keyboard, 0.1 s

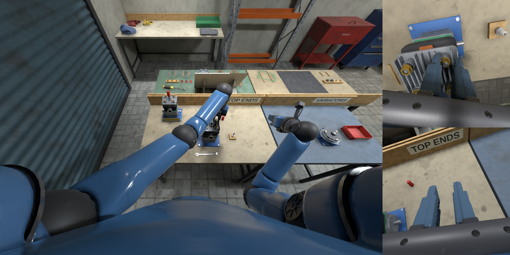R 436 529 420, 12 62 78, 99 0 -16, 24. L 160 642 499, 0 100 0, 94 0 -35, 19. Base. Head 0 56. Camera 852, 0 83 56, 100 0 0

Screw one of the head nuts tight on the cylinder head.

L> q11
